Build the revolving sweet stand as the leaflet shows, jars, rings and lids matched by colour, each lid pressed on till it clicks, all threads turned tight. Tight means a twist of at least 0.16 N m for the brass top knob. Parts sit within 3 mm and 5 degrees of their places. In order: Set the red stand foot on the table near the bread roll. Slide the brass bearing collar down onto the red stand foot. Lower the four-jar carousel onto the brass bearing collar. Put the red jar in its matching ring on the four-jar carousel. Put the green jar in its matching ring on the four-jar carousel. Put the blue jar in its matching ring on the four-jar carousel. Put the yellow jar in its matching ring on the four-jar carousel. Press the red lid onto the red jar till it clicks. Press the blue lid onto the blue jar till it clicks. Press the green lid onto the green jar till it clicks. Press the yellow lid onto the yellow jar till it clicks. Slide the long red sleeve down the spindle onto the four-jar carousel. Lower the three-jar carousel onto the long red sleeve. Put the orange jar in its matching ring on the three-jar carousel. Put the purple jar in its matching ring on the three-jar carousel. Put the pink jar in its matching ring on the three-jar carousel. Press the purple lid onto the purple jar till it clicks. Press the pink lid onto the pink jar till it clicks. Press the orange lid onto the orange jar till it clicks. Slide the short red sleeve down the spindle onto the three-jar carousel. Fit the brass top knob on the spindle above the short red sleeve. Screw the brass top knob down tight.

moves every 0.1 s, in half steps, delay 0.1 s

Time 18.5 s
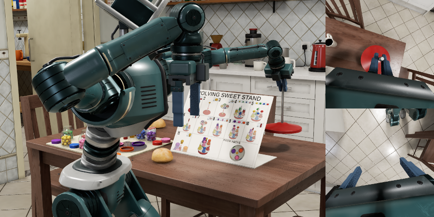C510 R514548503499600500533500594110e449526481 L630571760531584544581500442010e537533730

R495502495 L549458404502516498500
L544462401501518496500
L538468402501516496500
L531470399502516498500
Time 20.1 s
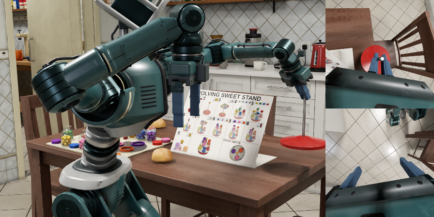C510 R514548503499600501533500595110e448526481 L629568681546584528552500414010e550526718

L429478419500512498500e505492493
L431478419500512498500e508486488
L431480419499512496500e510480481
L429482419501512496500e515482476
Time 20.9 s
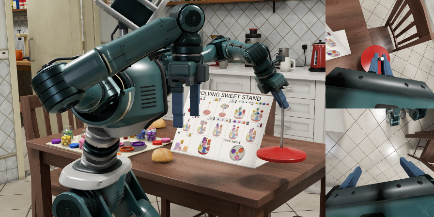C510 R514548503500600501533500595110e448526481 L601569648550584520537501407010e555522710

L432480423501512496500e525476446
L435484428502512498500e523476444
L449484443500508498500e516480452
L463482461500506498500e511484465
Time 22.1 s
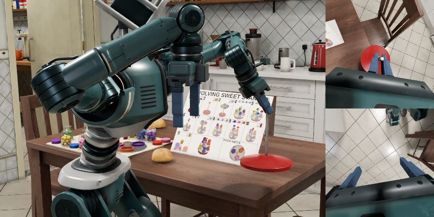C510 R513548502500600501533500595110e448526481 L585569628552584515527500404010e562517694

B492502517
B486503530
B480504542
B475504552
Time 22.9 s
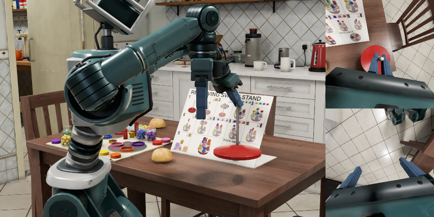C510 R524548526499600501508500600110e464526488 L563569666547584527550500413010e528517721

B462506578
B463505577
B464505574
B467505570
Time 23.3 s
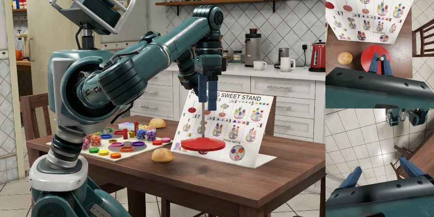C510 R528548550499600500485500599110e479526499 L534569694539584538569501427010e488517740

B470505563
B474504556
B478504546
B483503535
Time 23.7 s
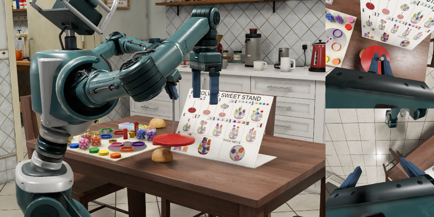C510 R528548568499600500467500594110e489526510 L507569712531584544581501441010e451517748

B489502523
B495501511
hold
hold
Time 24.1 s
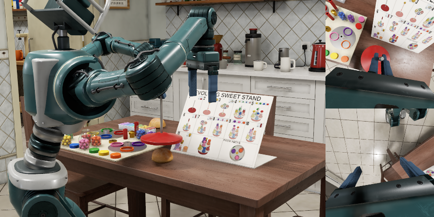C510 R527548574499600500462500592110e492526515 L497569716528584546584501446010e437517750

L499480494501500496500
hold
hold
hold
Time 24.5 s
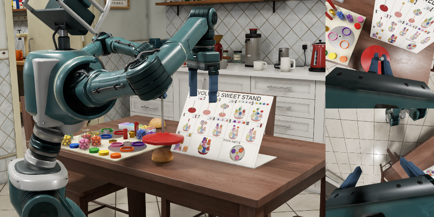C510 R527548574499600500462500592110e492526515 L498569716529584546584500446010e437517750

L511488485
L529492475
L553498462
L570500454
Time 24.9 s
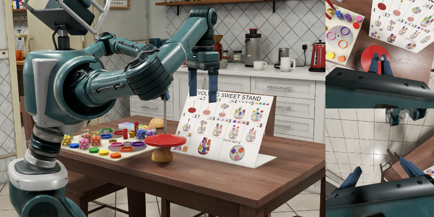C510 R527548574499600500462500592110e492526515 L502571713528584546584501446010e440517748

L577510447
L574520445
L565536449
L554548456e555528451
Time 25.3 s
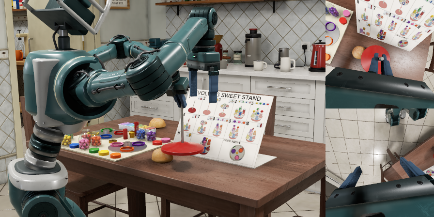C510 R527548574499600500462500592110e492526515 L519578703530584546584500446010e456520738

L538548467e541530463
L524538478e531528471
L510522488e517512482
L501508494e508504490
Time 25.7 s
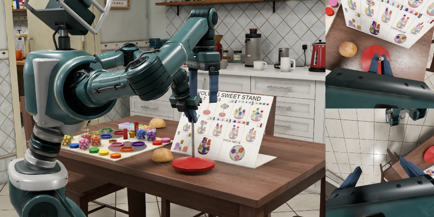C510 R527548574499600500462499592110e492526515 L528591698530584546584500446010e465528730

L497498497e503500495
L497496497e502500498
L497498497e502500498
L496504499e500502500
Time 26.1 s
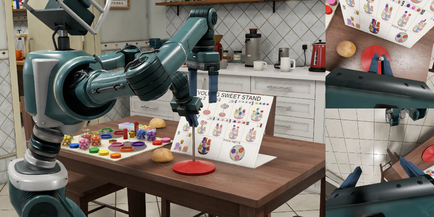C510 R527548574499600500462499592110e492526515 L528594697529583547584501446010e467529728

Le498502502
L496504501
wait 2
L497486497502500500500
hold
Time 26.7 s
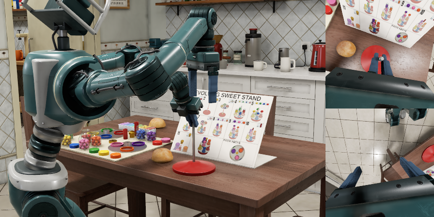C510 R527548574499600500462499592110e492526515 L528594697529583547584501446010e467529728

hold
hold
L495484495
hold
hold
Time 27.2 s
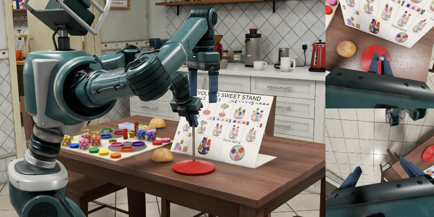C510 R527548574499600500462499592110e492526515 L528594697529583547584501446010e467529728

hold
L498498498500500500540
hold
hold
hold
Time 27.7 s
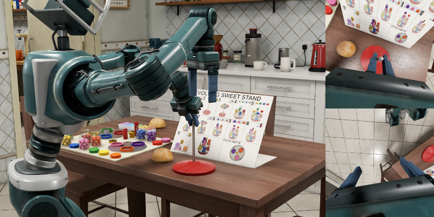C510 R527548574500600500462499592110e492526515 L528593697530583547584500446020e467529728

hold
hold
hold
hold
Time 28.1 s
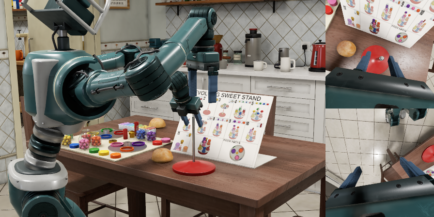C510 R527548574499600500462499592110e492526515 L528594697529583547584500446050e467529728

L500500498
L494494493498500500500
L487482486
L476456483498500500500
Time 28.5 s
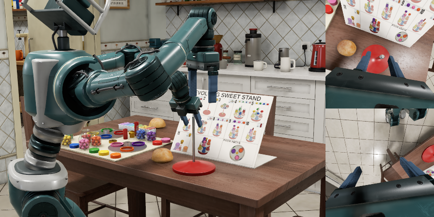C510 R527548574499600500462499592110e492526515 L527593696529584546584500446050e467529728

L464434483
L451432498
L443444520500498500504
L434460547502490500500
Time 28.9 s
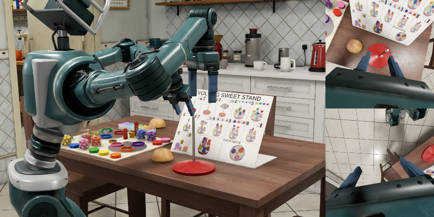C510 R527548574499600500462499592110e492526515 L518580694529584546584500446050e464523730

L428472567504480499500e445480549
L427488577504474499500e439488550
L428500583504472499500e437502550
L429510589506472499500e432492545
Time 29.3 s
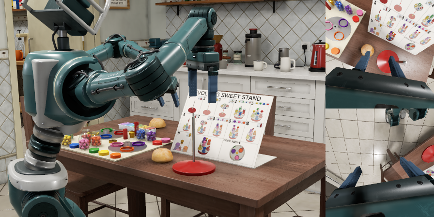C510 R527548574499600500462499592110e492526515 L503576708524583551591500459054e452519741

L431514590506472499500e427488542
L435520588506472499500e429502540
L437524585504472499500
L437528587504472501500
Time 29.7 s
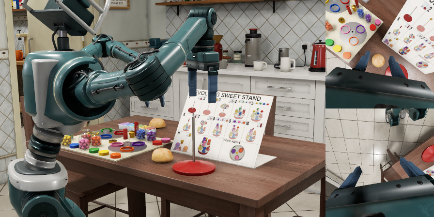C510 R527548574499600500462499592110e492526515 L488579727513580558598499478054e436519750

L437530585506472501500
L436534583506472501500
L438536583506472501500
L438538583506472501500
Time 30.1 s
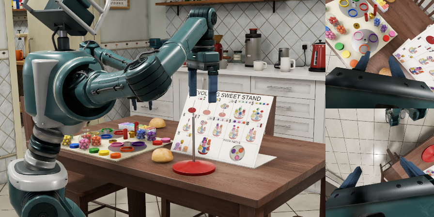C510 R527548574499600501462499592110e492526515 L474586745501578562600500499054e421526758

L440542582506472499500
L440544581504474501500
L439544579504474501500
L441548576506472501500
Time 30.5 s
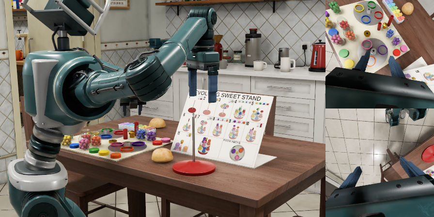C510 R527548574499600500462499592110e492526515 L461595762488576564598500519054e406533760

L441552576506472501500
L443554576504474501500
L444554573504474501500
L446556571504478501500
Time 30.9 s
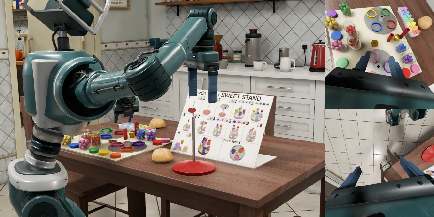C510 R527548574499600500462499592110e492526515 L448606778474573563592500538054e396538760

L447558569502484502500
L455558565
L459556558
L472542541
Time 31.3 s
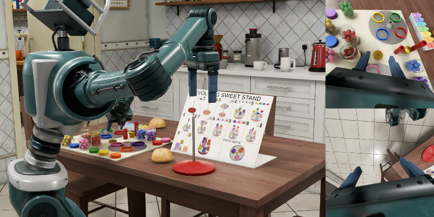C510 R527548574499600500462499592110e492526515 L437619793467572561588500548054e391542759

L483528526
L493514514
hold
hold
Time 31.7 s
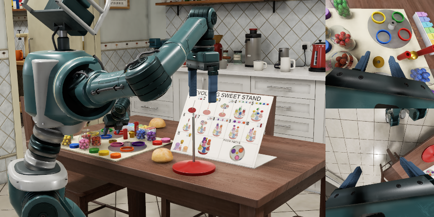C510 R527548574499600500462499592110e492526515 L434624798467572561588500547054e390543759

hold
hold
L504512499e508508500
L508526498e521510502
L505534497e523508503
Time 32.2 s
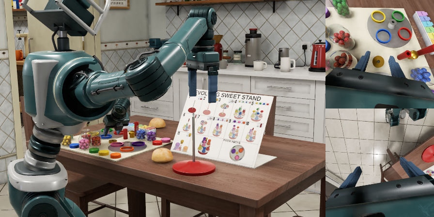C510 R527548574499600500462499592110e492526515 L434626798467572561588500547054e391543759

L503534497e525508503
L502530500e515510501
L500522500e513506501
L500512500e508504500
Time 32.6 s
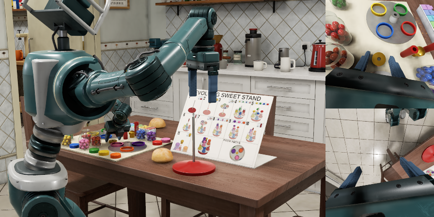C510 R527548574499600500462499592110e492526515 L435633798467572561588500547054e395545760

hold
hold
L500500500500500500475
hold
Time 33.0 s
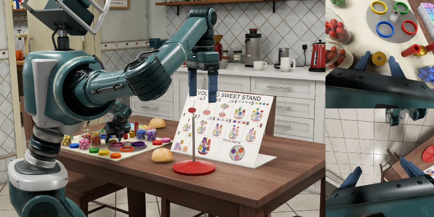C510 R527548574499600500462499592110e492526515 L435633798467572561588500547054e396546760

hold
hold
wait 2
L500496500
L502482498500502500490
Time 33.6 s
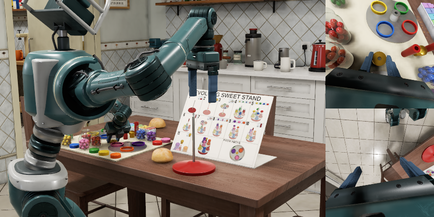C510 R527548574499600500462499592110e492526515 L435633798467572561588500547036e396546760

L509466492502504500500
L524452477502514500500
L541442461500524500500
L556440445500530500500
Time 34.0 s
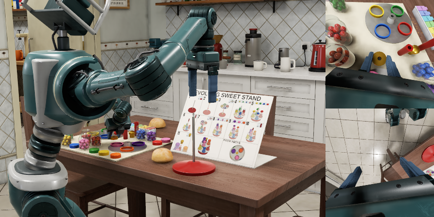C510 R527548574499600500462499592110e492526515 L437627795471572563590499543036e393544760

L564444437500534502500
L569450432500536502500
L570454428500536500500
L572458425500534500500
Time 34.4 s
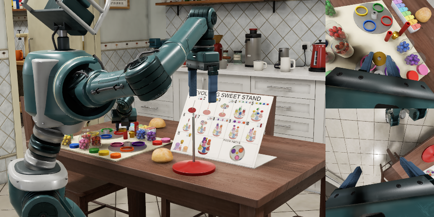C510 R527548574499600500462499592110e492526515 L451615783486572568598500520036e393543760

L574462425500534500500e546488506
L576464424500536500500e554486505
L575466422500536500500e557486500
L573466421500536500500e563488497
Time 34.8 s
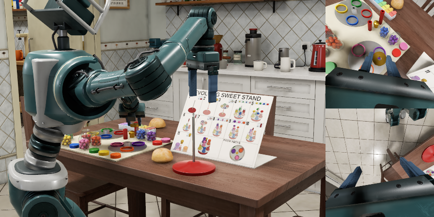C510 R527548574499600500462499592110e492526515 L467607767505572570600500493036e402541761

L573466423500536500500
L575466422500536500500
L577468422500536500500
L575468422500534500500
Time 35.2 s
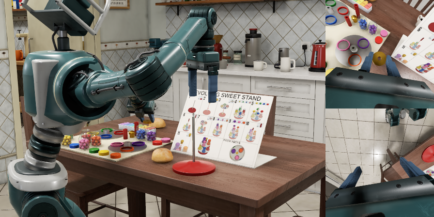C510 R527548574499600500462499592110e492526515 L483599750522572566595500467036e416538760

L575466420500534498500e564478484
L575464420500536498500e563472478
L575464420500536500500e560476477
L575464422500534500500e560480473
